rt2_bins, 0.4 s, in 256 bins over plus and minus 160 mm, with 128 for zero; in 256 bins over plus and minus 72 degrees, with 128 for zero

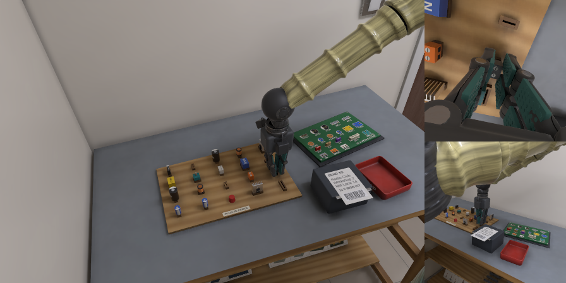R 659 -205 42, 0 -1 -100, -37 -93 1, 13. Base. Camera 170 311 766, 65 -40 -65, -59 -80 -9

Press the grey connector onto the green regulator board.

0 124 116 158 128 128 115 239 128 128 128
